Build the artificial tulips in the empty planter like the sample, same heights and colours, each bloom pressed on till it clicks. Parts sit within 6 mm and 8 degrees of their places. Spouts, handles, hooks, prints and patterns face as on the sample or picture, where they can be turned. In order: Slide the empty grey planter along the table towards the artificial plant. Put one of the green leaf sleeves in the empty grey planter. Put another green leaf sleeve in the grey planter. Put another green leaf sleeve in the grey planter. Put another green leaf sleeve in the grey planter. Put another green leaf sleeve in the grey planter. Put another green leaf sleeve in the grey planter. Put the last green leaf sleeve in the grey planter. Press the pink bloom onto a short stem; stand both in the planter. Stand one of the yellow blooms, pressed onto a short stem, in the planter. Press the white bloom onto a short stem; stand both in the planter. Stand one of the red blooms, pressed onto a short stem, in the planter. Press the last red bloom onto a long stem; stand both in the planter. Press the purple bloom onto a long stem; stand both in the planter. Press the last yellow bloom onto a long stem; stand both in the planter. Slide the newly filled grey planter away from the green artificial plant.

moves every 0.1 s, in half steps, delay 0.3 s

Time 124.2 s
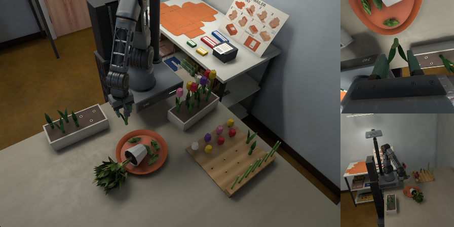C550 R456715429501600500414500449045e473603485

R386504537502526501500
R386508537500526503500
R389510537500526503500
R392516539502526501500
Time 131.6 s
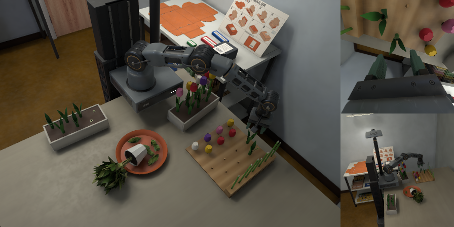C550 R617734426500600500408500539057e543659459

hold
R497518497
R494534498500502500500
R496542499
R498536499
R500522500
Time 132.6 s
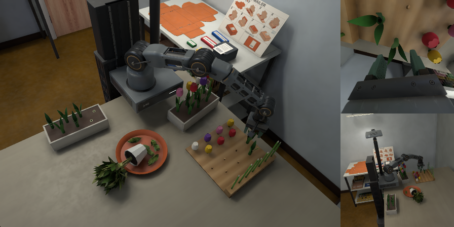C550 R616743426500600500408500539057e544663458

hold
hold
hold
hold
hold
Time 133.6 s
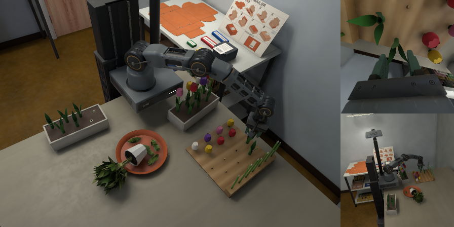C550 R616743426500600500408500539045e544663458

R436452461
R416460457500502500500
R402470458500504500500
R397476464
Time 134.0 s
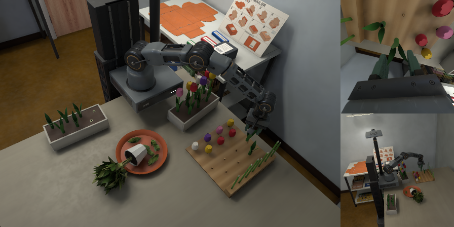C550 R611732422500600500408500540045e541654457

R394480470
R392482476500502500500
R391486480502504501500
R390488484500504503500
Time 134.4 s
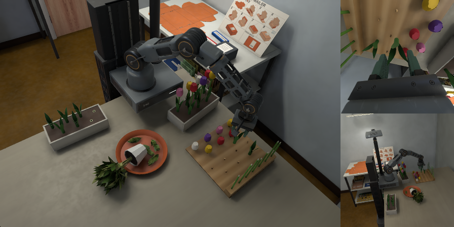C550 R590726414501600500409501542045e529637455

R390490490
R387490493500502500500
R388492496500504500500
R389492500
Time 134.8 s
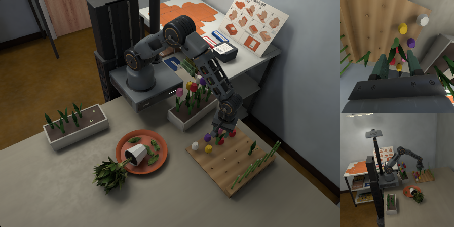C550 R567723410500600500410500544045e516625454

R388494504500502503500
R388494507500504503500
R387494509500504500500
R387494511
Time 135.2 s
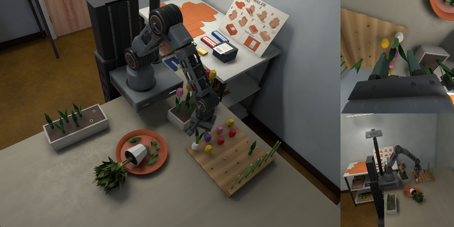C550 R543721410501600500411501545045e503616457

R388496514500502500500
R390496514500504503500
R391496517
R391496520
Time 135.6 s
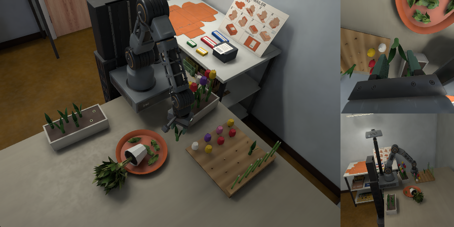C550 R520720412501600500412501547045e491610462

R390498521500502500500
R390498521500504500500
R390498524
R391498525500504503500
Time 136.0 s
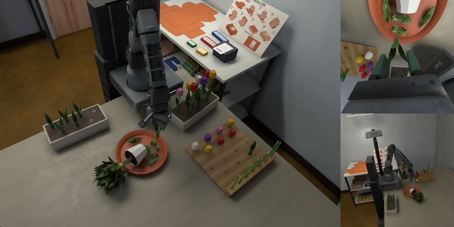C550 R500720415500600500413500549045e481606468

R391498528
R391500528
R392500531500502500500
R393500532502504501500
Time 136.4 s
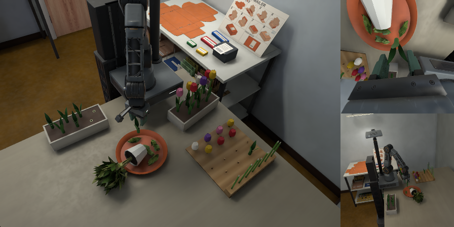C550 R474719422501600500414501551045e474604475

R392500534500504503500
R392502534
R392502534500502503500
R392504537502504501500
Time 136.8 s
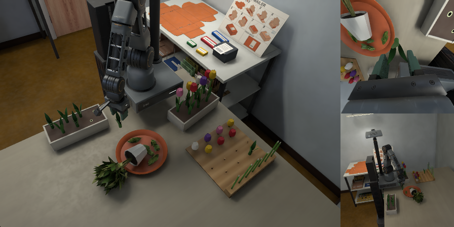C550 R451719429501600500415501553045e470604478

R396506538
R402508537499502502500
R421510530500502503500
R445512521
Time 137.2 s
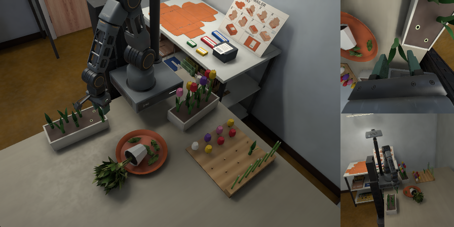C550 R430720437501600500416501555045e465604478

R471508509
hold
R498500499500500500500
hold
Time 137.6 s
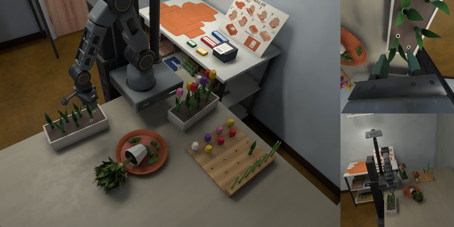C550 R415722443500600500417500556045e457606476

hold
hold
hold
R498514499
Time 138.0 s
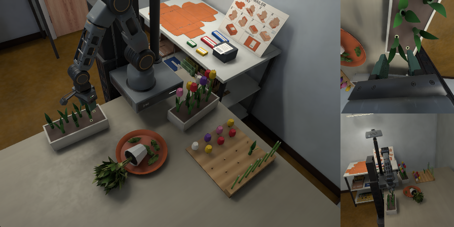C550 R415722443500600500417500556045e456606475

R498528499
R500530500
R500522500500500500509
R500510500
hold
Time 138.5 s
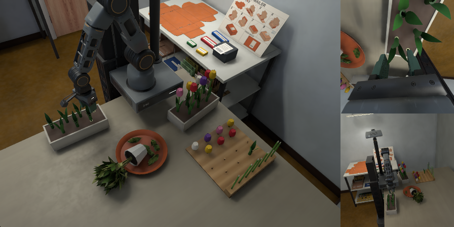C550 R415725443500600500417500556045e454607473

R500500500
hold
hold
hold
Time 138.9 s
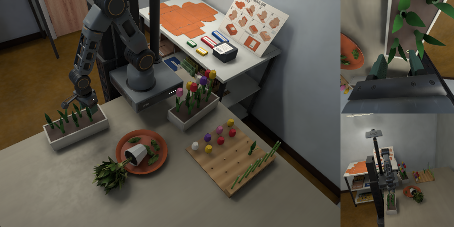C550 R415728443500600500417500556054e452608472

hold
R500480500
R501464498500500500503
R508462497500498500500
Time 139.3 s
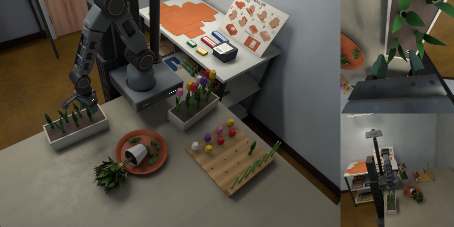C550 R415728443500600500417500556054e452608472

R519472490500496500500
R542484476499492502500
R567490462497486503500
R587496454496482502500
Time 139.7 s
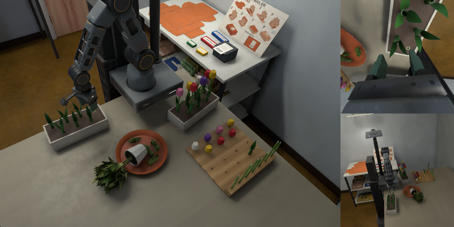C550 R416722442500600500416500555057e456606475

R598498450497482500500
R603500451497480500500
R605502451496480502500
R604504452494480500500
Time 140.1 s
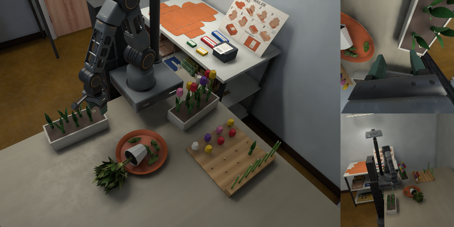C550 R430720434498600498411499546057e463604477

R606504454496480499500
R607504455496480499500
R609504456496480499500
R607506458496480499500
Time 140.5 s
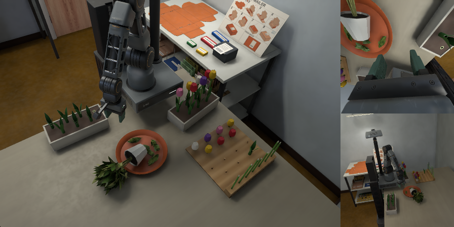C550 R452720424497600496406499533057e469604476

R608506461496480499500
R609506462496480499500
R609506462496480499500
R611508463496480499500
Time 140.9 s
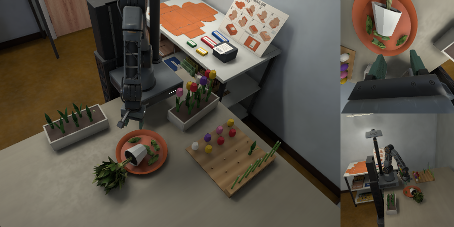C550 R472721416498600493402499521057e474605472

R611508466496480499500
R613508470494480498500
R613510470494480498500
R613510473496480499500
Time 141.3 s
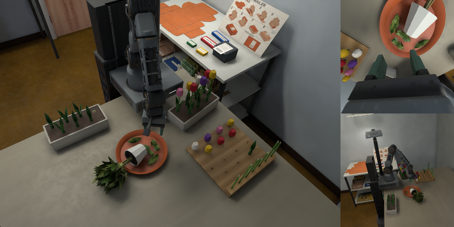C550 R494722408499599490400499507057e481607465

R614510474496480499500
R615510477496480499500
R615510480496480499500
R614510484497480497500
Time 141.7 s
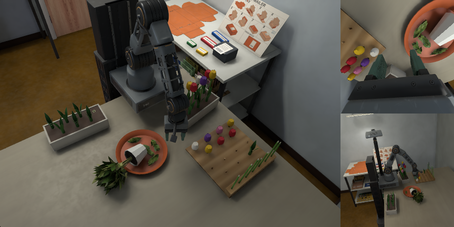C550 R518724402500599486400499493057e491611458

R615510486495480496500
R615512488495480496500
R614512493496480499500
R618512498496480499500
